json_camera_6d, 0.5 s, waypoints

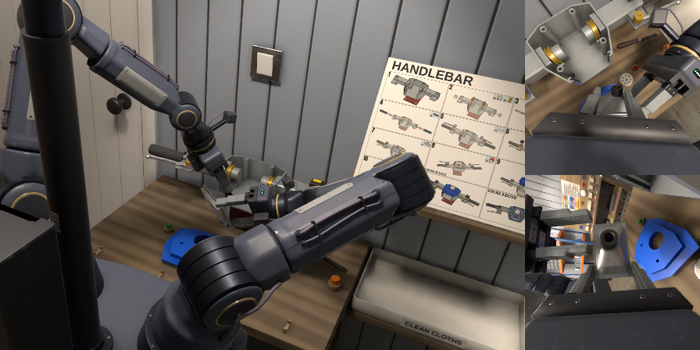R -86 91 1196, -95 11 28, 27 70 66, 65. L -93 17 1218, 34 69 64, 44 48 -76, 43. Base. Camera 850, 9 -86 -50
{"right": {"position": [-0.086, 0.091, 1.196], "rotation": [0.120, -0.705, 0.699, 0.275, 0.700, 0.659], "gripper": 0.065}, "left": {"position": [-0.093, 0.017, 1.218], "rotation": [0.832, -0.538, 0.135, 0.437, 0.485, -0.758], "gripper": 0.043}, "base": [0.000, 0.000, 0.000]}

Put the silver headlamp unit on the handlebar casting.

{"right": {"position": [-0.093, 0.078, 1.198], "rotation": [0.187, -0.652, 0.734, 0.222, 0.756, 0.615], "gripper": 0.056}, "left": {"position": [-0.093, 0.017, 1.218], "rotation": [0.832, -0.538, 0.136, 0.437, 0.485, -0.758], "gripper": 0.043}, "base": [0.000, 0.000, 0.000]}
